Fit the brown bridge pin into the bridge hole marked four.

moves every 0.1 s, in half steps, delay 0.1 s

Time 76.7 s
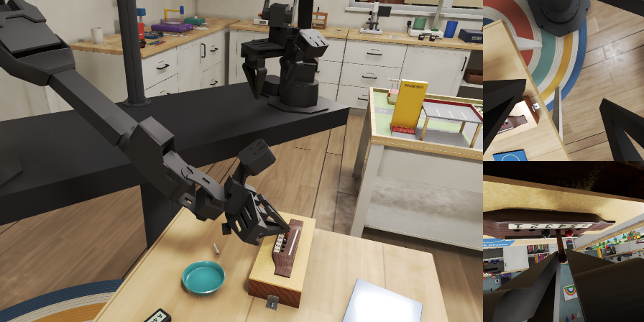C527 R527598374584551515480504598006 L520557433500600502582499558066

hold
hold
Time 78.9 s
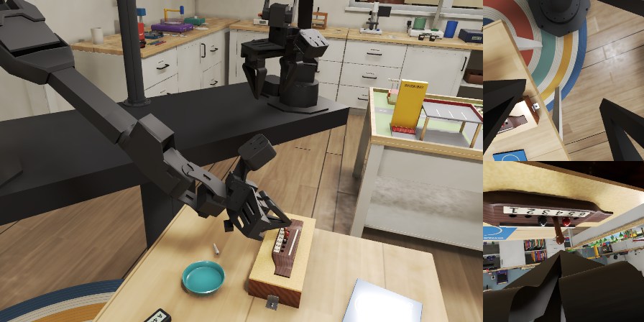C527 R528595374585549517478505597000 L520557433500600502582499558066

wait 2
R511444501499500490500
R507454502499500492500
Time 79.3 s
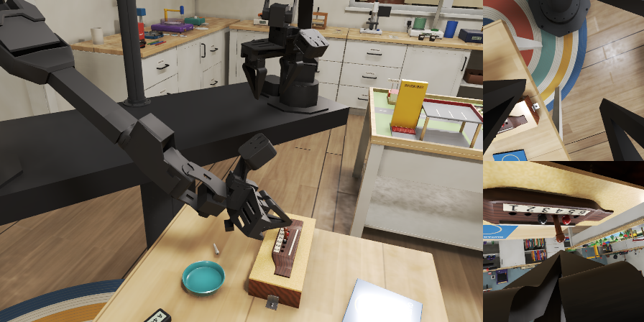C527 R528595374585549517478505597000 L520557433500600502582499558066

R505472502501500496500
R503494503499500498500
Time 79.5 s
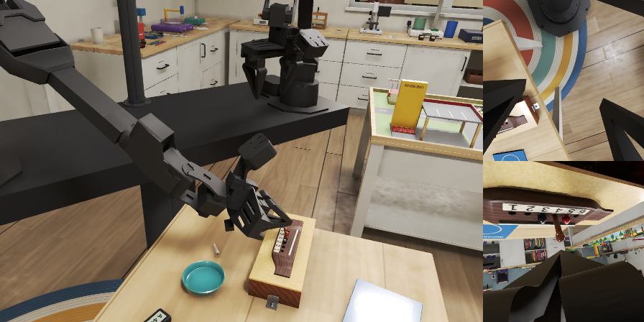C527 R528595374585549517478505598000 L520557433500600502582499558066

R504506499500500500500
R502520493501502502500
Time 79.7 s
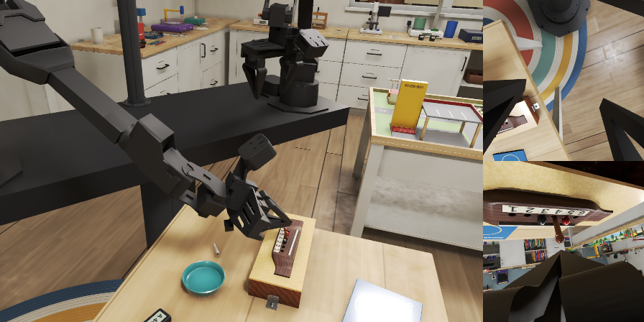C527 R528595375585549517478504598000 L520557433500600502582499558066

R499534492501502504500
R496544493500502506500
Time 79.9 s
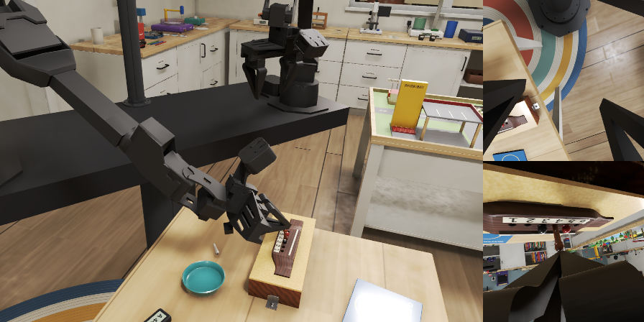C527 R528597375585550517478504598000 L520557433500600502582499558066

R491554492499502509500
R487554494499502511500
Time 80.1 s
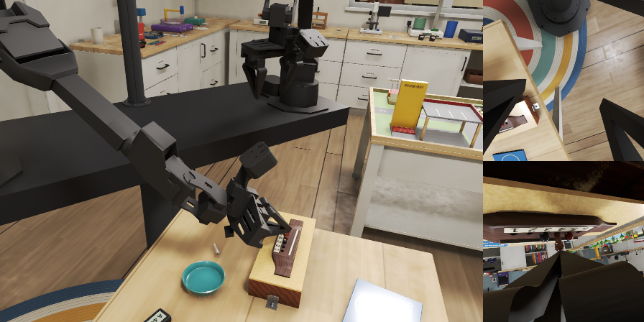C527 R529599374585550517479503598000 L520557433500600502582499558066

R485552494
hold
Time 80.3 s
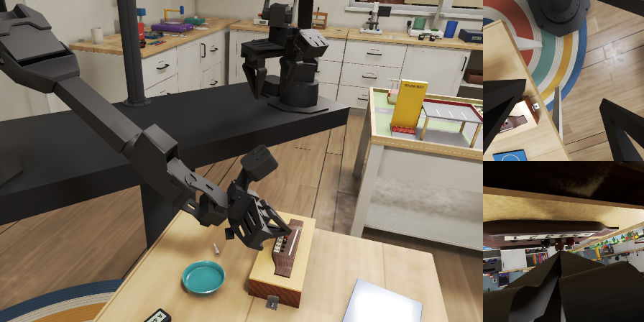C527 R529601374584551516479503598000 L520557433500600502582499558066

hold
R499486496497500499500
R509438497497500491500
R502402495495500487500
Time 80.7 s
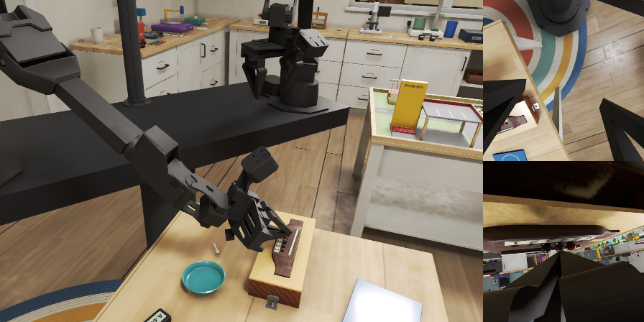C527 R529601374584551516479503598000 L520557433500600502582499558066

R491372492495502485533
R473344488494504483500
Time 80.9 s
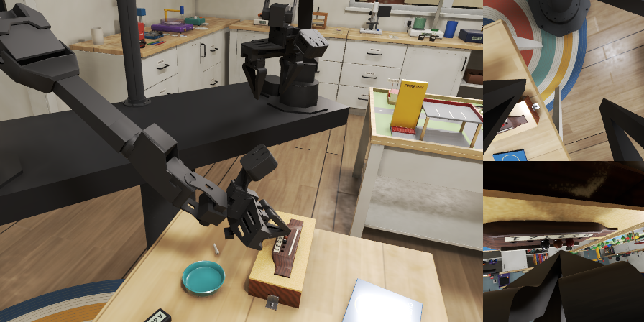C527 R528599375585551516479504598004 L520557433500600502582499558066

R454340484497506484540
R444358479497508486533
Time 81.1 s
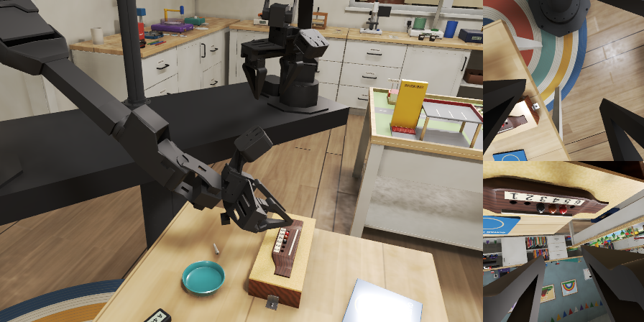C527 R526590374586549515480505598048 L520557433500600502582499558066

R447380480498508488500
R461412486
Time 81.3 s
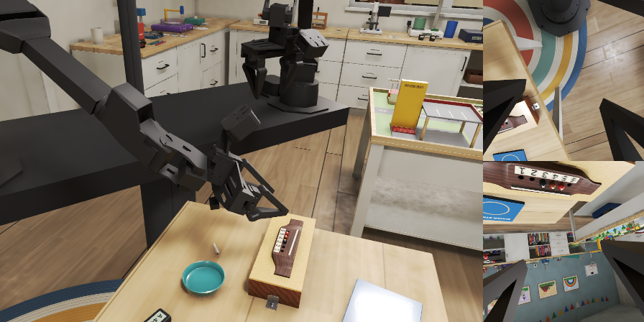C527 R521581373587547513482506598066 L520557433500600502582499558066

hold
R493450498
